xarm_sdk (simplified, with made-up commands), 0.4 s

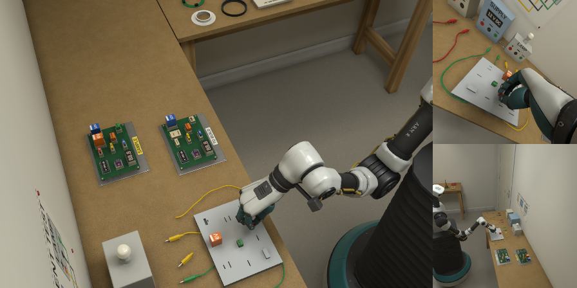R 571 -252 67, 8 -2 -100, 98 -18 8, 0, tips 15 41 124, 25 54 125, 6 56 125, -10 41 58, -21 41 52. Base. Camera 953 172 1140, -33 -51 -80, -84 55 -1
arm.set_servo_cartesian([571.4, -252.0, 67.1, 175.1, 0.3, 79.3])
arm.set_gripper_position(0)
arm.move_thumb(15.2, 40.5, 124.3)
arm.move_index(24.5, 54.3, 125.4)
arm.move_middle(5.7, 55.5, 124.8)
arm.move_ring(-9.8, 41.0, 57.8)
arm.move_little(-21.5, 40.5, 52.2)
base.move(0.0, 0.0, 0.0)

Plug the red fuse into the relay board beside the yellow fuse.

arm.set_servo_cartesian([576.2, -349.2, 82.7, 175.2, 0.2, 78.8])
arm.move_thumb(17.2, 58.9, 116.8)
arm.move_index(22.2, 45.6, 122.0)
arm.move_middle(5.4, 47.8, 120.8)
arm.move_ring(-9.8, 41.2, 57.3)
arm.move_little(-21.2, 41.0, 51.7)
base.move(-0.1, -0.1, 0.0)
